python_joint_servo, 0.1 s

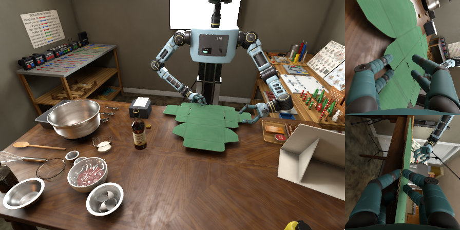R joints -3 47 -72 106 -120 -35 133, 304 -23 880, 68 72 -8, -3 14 99, 0, tips 19 -7 131, 19 7 130, -19 7 131, -19 -7 131. L joints 35 33 -20 61 98 -88 61, 539 210 969, 4 -87 -50, -47 -46 75, 36, tips 18 26 131, 19 -26 131, -19 -26 131, -19 26 131. Torso joints 792. Base. Camera 1476 -8 1581, -81 -17 -56, -20 98 -1
right.servo_j([-0.049, 0.819, -1.262, 1.842, -2.101, -0.612, 2.324])
right.gripper.move(0.000)
right.move_thumb(0.019, -0.007, 0.131)
right.move_index(0.019, 0.007, 0.130)
right.move_middle(-0.019, 0.007, 0.131)
right.move_ring(-0.019, -0.007, 0.131)
left.servo_j([0.607, 0.583, -0.355, 1.061, 1.719, -1.544, 1.064])
left.gripper.move(0.036)
left.move_thumb(0.018, 0.026, 0.131)
left.move_index(0.019, -0.026, 0.131)
left.move_middle(-0.019, -0.026, 0.131)
left.move_ring(-0.019, 0.026, 0.131)
torso.move(0.792)
base.move(0.000, 0.000, 0.000)

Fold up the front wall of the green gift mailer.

right.servo_j([-0.007, 0.699, -1.312, 1.597, -2.276, -0.800, 2.286])
right.move_thumb(0.019, 0.006, 0.125)
right.move_index(0.019, -0.010, 0.121)
right.move_middle(-0.019, -0.013, 0.121)
right.move_ring(-0.019, 0.011, 0.121)
left.servo_j([0.609, 0.582, -0.356, 1.057, 1.718, -1.544, 1.063])
